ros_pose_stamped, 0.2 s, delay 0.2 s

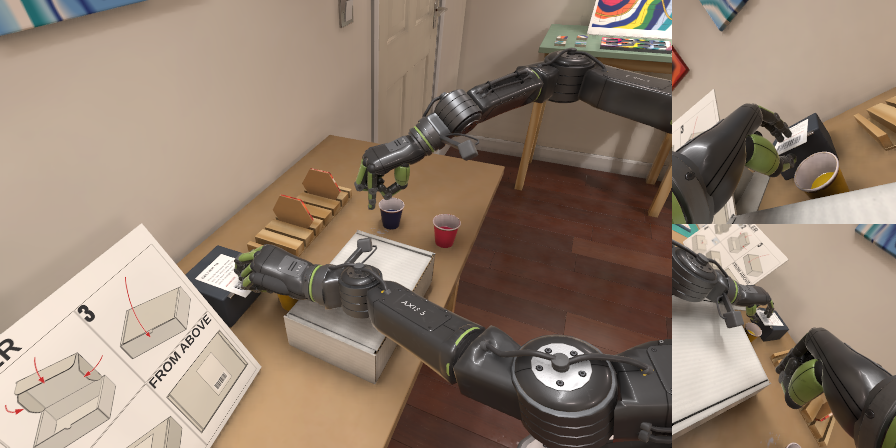R 626 -103 153, 28 15 -95, 83 46 32, 0, tips 21 44 80, 17 47 124, 6 44 74, -10 40 67, -22 39 60. L 799 74 82, 69 -14 -71, -71 3 -70, 26, tips 15 -26 125, 24 -67 126, 6 -68 126, -10 -40 66, -21 -39 60. Base. Camera 473 565 614, 26 -76 -60, -96 -29 -5
right_pose: {position: {x: 0.6265, y: -0.1029, z: 0.1533}, orientation: {x: 0.500, y: 0.851, z: 0.138, w: 0.085}}
right_gripper: {position: 0.0000}
right_thumb: {thumb_x: 0.0210, thumb_y: 0.0441, thumb_z: 0.0802}
right_index: {index_x: 0.0174, index_y: 0.0468, index_z: 0.1242}
right_middle: {middle_x: 0.0062, middle_y: 0.0438, middle_z: 0.0743}
right_ring: {ring_x: -0.0101, ring_y: 0.0399, ring_z: 0.0666}
right_little: {little_x: -0.0223, little_y: 0.0388, little_z: 0.0598}
left_pose: {position: {x: 0.7992, y: 0.0739, z: 0.0817}, orientation: {x: -0.626, y: 0.681, z: -0.307, w: 0.226}}
left_gripper: {position: 0.0257}
left_thumb: {thumb_x: 0.0145, thumb_y: -0.0265, thumb_z: 0.1246}
left_index: {index_x: 0.0238, index_y: -0.0669, index_z: 0.1256}
left_middle: {middle_x: 0.0059, middle_y: -0.0675, middle_z: 0.1257}
left_ring: {ring_x: -0.0101, ring_y: -0.0403, ring_z: 0.0658}
left_little: {little_x: -0.0210, little_y: -0.0391, little_z: 0.0599}
base: {forward: 0.0000, left: 0.0000, turn_left: 0.000}

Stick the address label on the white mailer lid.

right_pose: {position: {x: 0.6263, y: -0.1024, z: 0.1533}, orientation: {x: 0.500, y: 0.851, z: 0.138, w: 0.085}}
right_thumb: {thumb_x: 0.0215, thumb_y: 0.0446, thumb_z: 0.0804}
right_index: {index_x: 0.0172, index_y: 0.0478, index_z: 0.1245}
right_middle: {middle_x: 0.0062, middle_y: 0.0437, middle_z: 0.0742}
right_ring: {ring_x: -0.0101, ring_y: 0.0397, ring_z: 0.0667}
right_little: {little_x: -0.0219, little_y: 0.0386, little_z: 0.0606}
left_pose: {position: {x: 0.8010, y: 0.0729, z: 0.0823}, orientation: {x: -0.626, y: 0.680, z: -0.308, w: 0.227}}
left_gripper: {position: 0.0236}
left_thumb: {thumb_x: 0.0146, thumb_y: -0.0294, thumb_z: 0.1246}
left_index: {index_x: 0.0238, index_y: -0.0640, index_z: 0.1256}
left_middle: {middle_x: 0.0059, middle_y: -0.0646, middle_z: 0.1257}
left_ring: {ring_x: -0.0102, ring_y: -0.0403, ring_z: 0.0658}
left_little: {little_x: -0.0207, little_y: -0.0392, little_z: 0.0591}
base: {forward: -0.0001, left: 0.0000, turn_left: 0.000}
